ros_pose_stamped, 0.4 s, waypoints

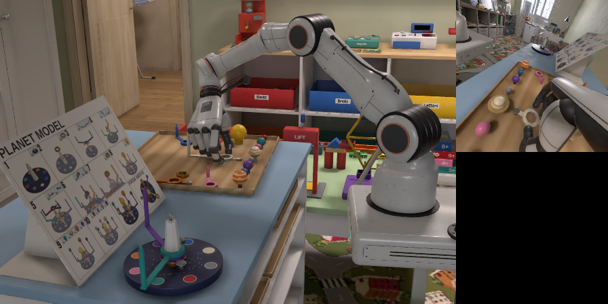R 541 -264 5, -25 4 -97, 15 99 1, 31, tips 24 30 157, 23 102 159, 9 62 105, -14 57 93, -30 55 84. Base. Camera 268 1311 590, 16 -93 -33, -99 -16 -2
pose: {position: {x: 0.5414, y: -0.2636, z: 0.0053}, orientation: {x: -0.073, y: -0.989, z: -0.012, w: 0.127}}
gripper: {position: 0.0309}
thumb: {thumb_x: 0.0236, thumb_y: 0.0298, thumb_z: 0.1570}
index: {index_x: 0.0227, index_y: 0.1024, index_z: 0.1591}
middle: {middle_x: 0.0091, middle_y: 0.0615, middle_z: 0.1051}
ring: {ring_x: -0.0139, ring_y: 0.0571, ring_z: 0.0935}
little: {little_x: -0.0302, little_y: 0.0553, little_z: 0.0844}
base: {forward: 0.0000, left: 0.0000, turn_left: 0.000}

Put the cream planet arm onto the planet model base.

pose: {position: {x: 0.5410, y: -0.2634, z: 0.0017}, orientation: {x: -0.072, y: -0.989, z: -0.013, w: 0.127}}
gripper: {position: 0.0223}
thumb: {thumb_x: 0.0236, thumb_y: 0.0361, thumb_z: 0.1542}
index: {index_x: 0.0237, index_y: 0.0975, index_z: 0.1561}
middle: {middle_x: 0.0091, middle_y: 0.0615, middle_z: 0.1049}
ring: {ring_x: -0.0140, ring_y: 0.0576, ring_z: 0.0930}
little: {little_x: -0.0302, little_y: 0.0559, little_z: 0.0838}
